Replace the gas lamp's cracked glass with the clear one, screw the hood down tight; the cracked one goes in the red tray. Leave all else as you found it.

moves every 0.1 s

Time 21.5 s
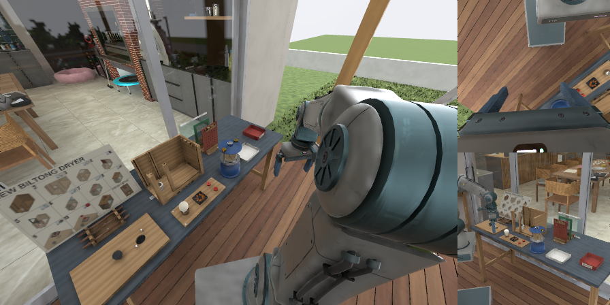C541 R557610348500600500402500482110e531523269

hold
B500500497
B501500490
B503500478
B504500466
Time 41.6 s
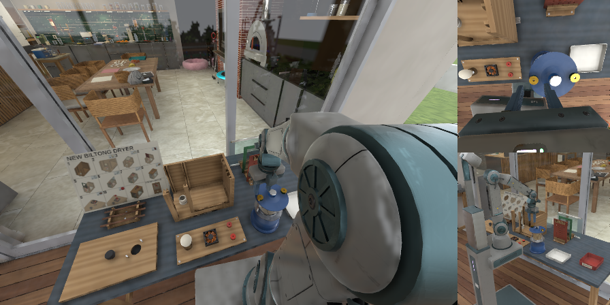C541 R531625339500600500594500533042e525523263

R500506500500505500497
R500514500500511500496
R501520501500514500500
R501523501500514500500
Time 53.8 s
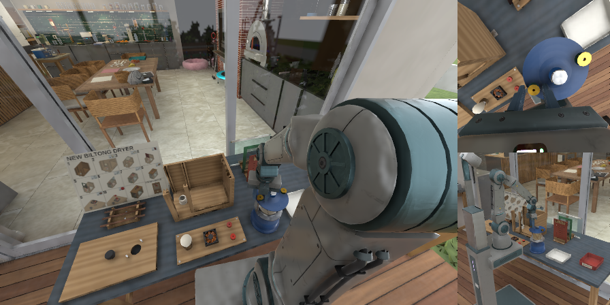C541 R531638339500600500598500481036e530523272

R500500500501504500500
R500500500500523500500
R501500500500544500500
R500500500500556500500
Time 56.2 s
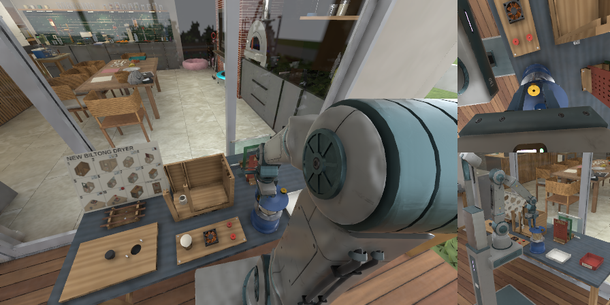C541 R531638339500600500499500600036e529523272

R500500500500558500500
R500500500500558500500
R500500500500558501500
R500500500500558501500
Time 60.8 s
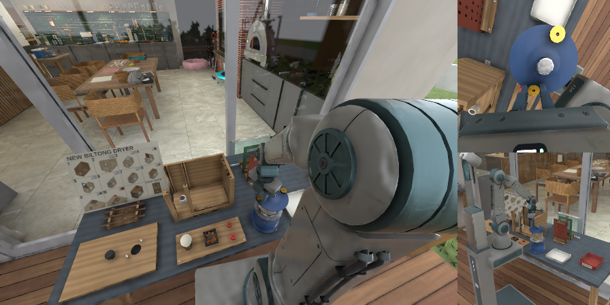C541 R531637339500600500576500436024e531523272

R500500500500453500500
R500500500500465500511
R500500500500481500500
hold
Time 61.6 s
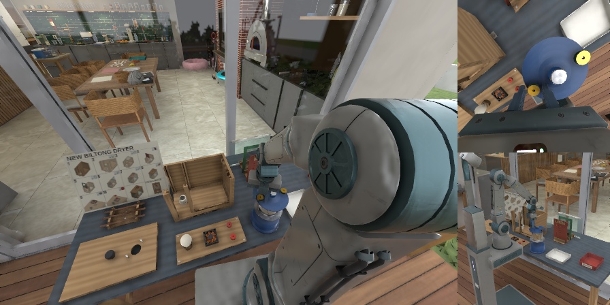C541 R531637339500600500596500471035e531523272

R500500500500555500500
R500500500500558500500
R500500500500558500500
R500500500500558500500
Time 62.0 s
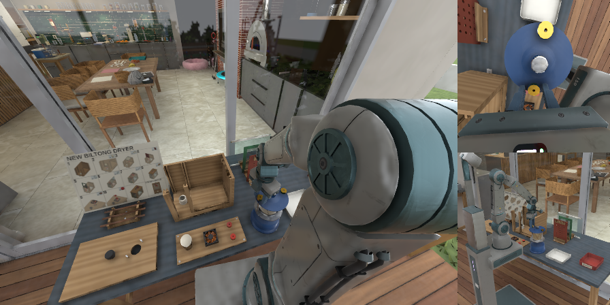C541 R531637339500600500546500411035e530523272

R500500500500558500500
R500500500500559501500
R500500500500559501500
R500500500499558500500
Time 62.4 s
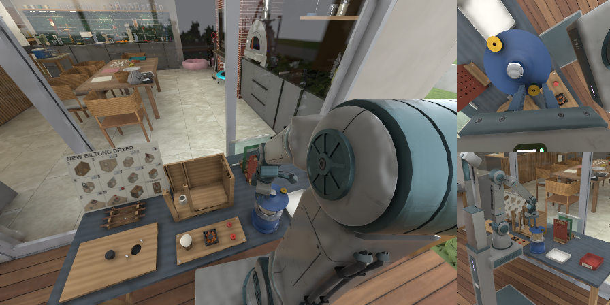C541 R531637339500600500466500406035e530523271

R500500500499558500500
R500500501500558500500
R500500500500559500500
R500500500500558501500
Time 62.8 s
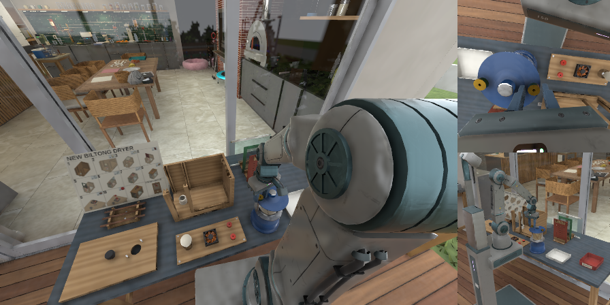C541 R531637339500600500408500461035e530523272

R500500500500558501500
R500500500500558500500
R500500500499558500500
R500500500499558500500
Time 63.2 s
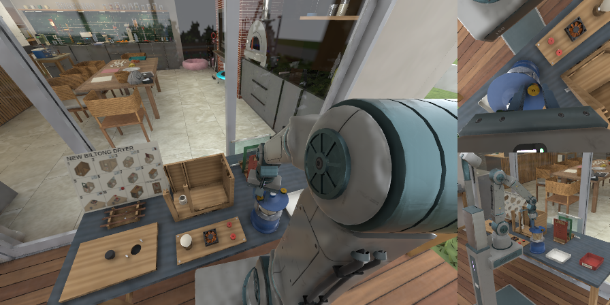C541 R531638339500600500408500540035e530523272

R500500500500559500500
R500500500500559500500
R500500500500558501500
R500500500500558501500
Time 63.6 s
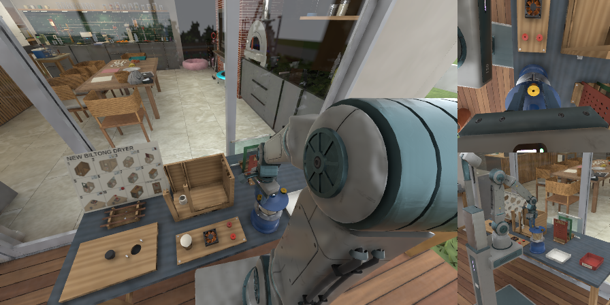C541 R531638339500600500467500594035e530523272

R500500500500558500500
R500500500500558500500
R500500500500558500500
R500500500500559500500
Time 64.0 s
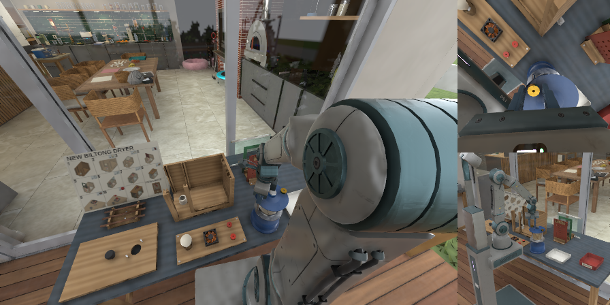C541 R531638339500600500547500588035e529523272

R500499500500559500500
R500500500500556500500
R500500500500546500500
R500500500500534501500
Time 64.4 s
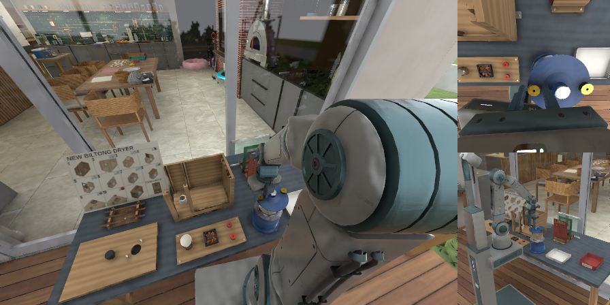C541 R531638339500600500595500532035e529523272

R500500500500519501500
R500500500500508500500
R500500500
hold
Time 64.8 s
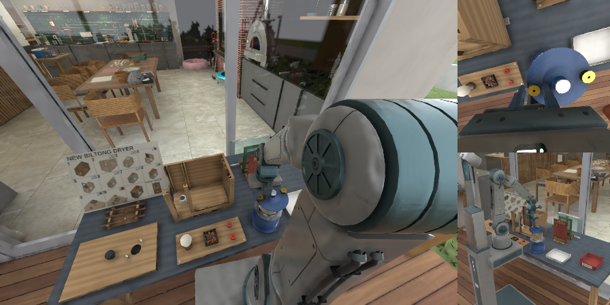C541 R531638339500600500599500514035e529523272

hold
hold
R501499500500499500465
hold
hold
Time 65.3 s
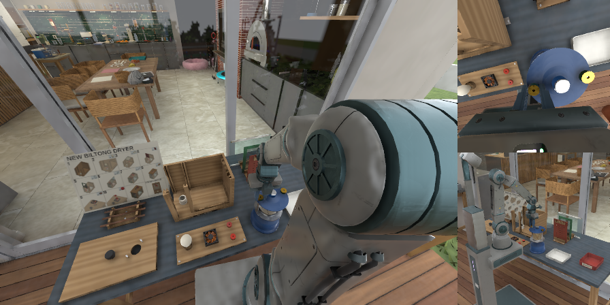C541 R531637339500600500599500515023e529523271

hold
R500500500500497500500
R500500500500478500500
R500500500500456500500
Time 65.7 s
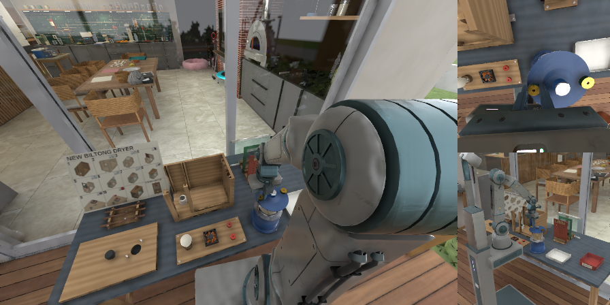C541 R531637339500600500594500534023e529523271

R500500500500444500500
R500500500500442500500
R500500500500442500500
R500500500501441500500
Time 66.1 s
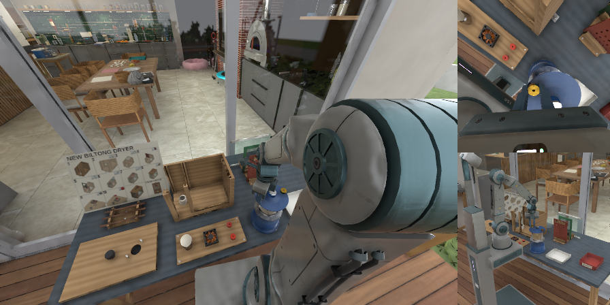C541 R531637339500600500539500592023e529523272

R500500500501441500500
R500500500501442500500
R500500500501442500500
R500500500501441500500
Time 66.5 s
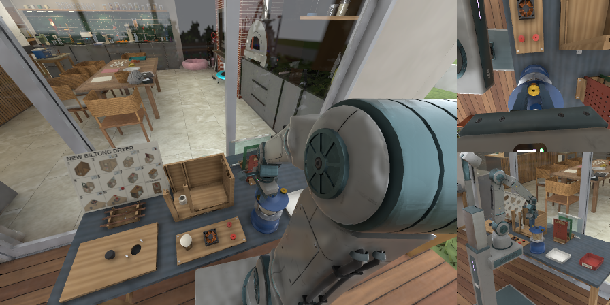C541 R531637339499600500459500591023e530523272

R500500500501441500500
R500500500501442500500
R500500501501442500500
R500500501501442500500
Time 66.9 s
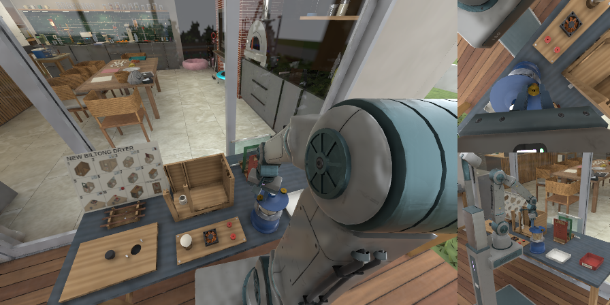C541 R531637339500600500405500532023e530523272

R500500501501442500500
R500500501501441500500
R500500501501441500500
R500500501501442500500
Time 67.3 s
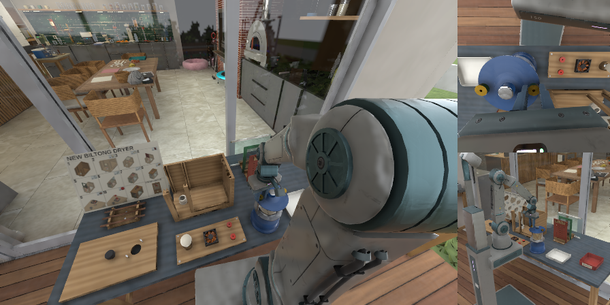C541 R531637339500600500412500452023e530523272

R500500500501442500500
R500500500501441500500
R500500500501441500500
R500500500501442500500
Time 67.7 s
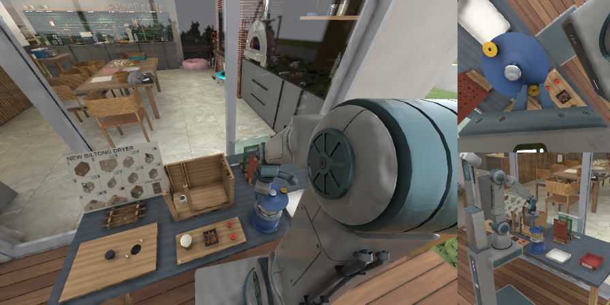C541 R531637339500600500475499403023e530523272

R500500500501442500500
R500500500501442500500
R500500500501441500500
R500500500501441500500
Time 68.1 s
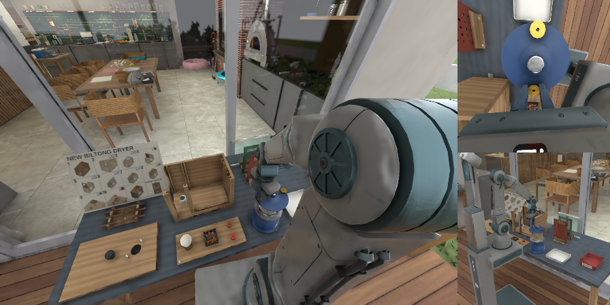C541 R531637339500600499554500416023e531523272

R500500500501442500500
R500500500501444500500
R500500500501453500500
R500500500501465500513
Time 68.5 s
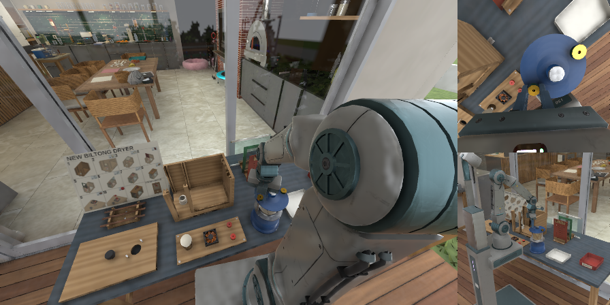C541 R531637339500600500596500472023e531523271

R500500500500481500500
R500500500500493500500
hold
R500500500500504500500
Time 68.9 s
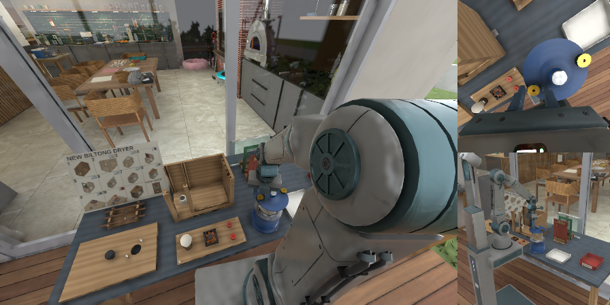C541 R531637339500600500599500483036e531523271

R500500500500523500500
R500500501500544500500
R500500500500557500500
R500500500500559500500
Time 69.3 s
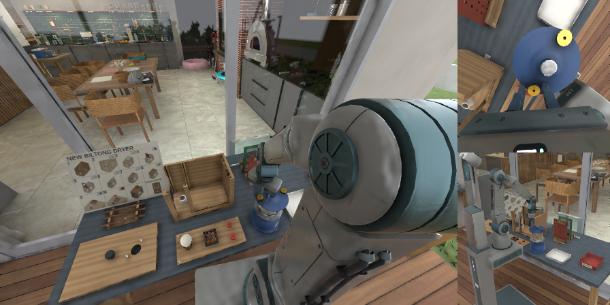C541 R531637339500600500571500429036e531523272

R500500500500560500500
R500500500500559500500
R501500500500559500500
R500500500500559500500
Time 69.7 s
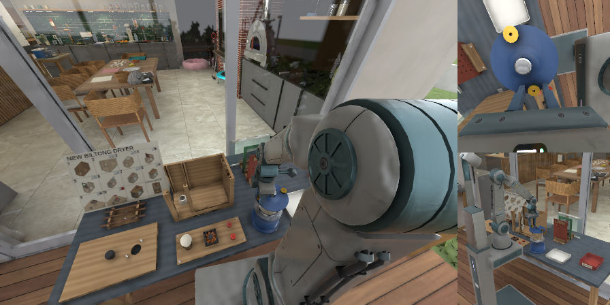C541 R531637339500600500495500400036e530523272

R500500500500560501500
R500500500500559501500
R500500500500552500500
R500500500499541500500
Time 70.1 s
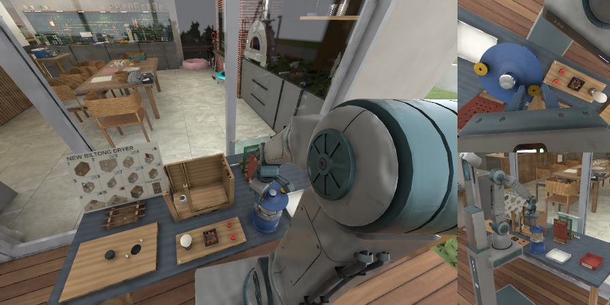C541 R531637339500600500427500432036e530523271

R500500500499524500500
R500500500500510500500
hold
hold
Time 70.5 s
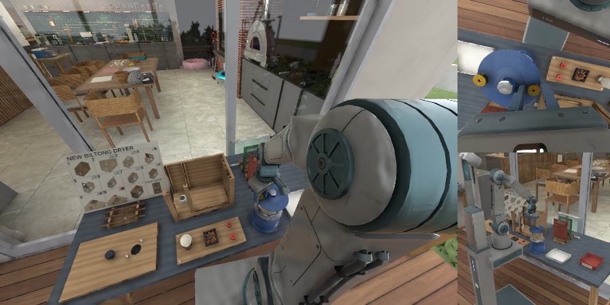C541 R531637339500600500417500444036e530523272

hold
R500500500500500500465
hold
hold
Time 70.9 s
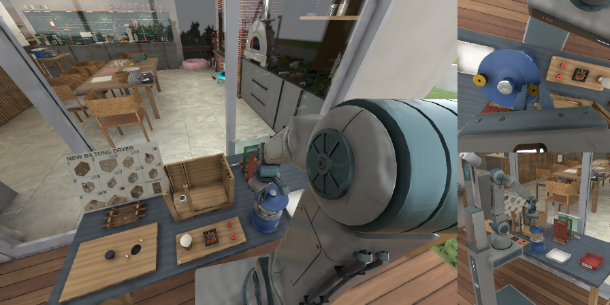C541 R531637339500600500417500444023e530523272

hold
R500500500500496500500
R500500500500478500500
R500499500500458500500
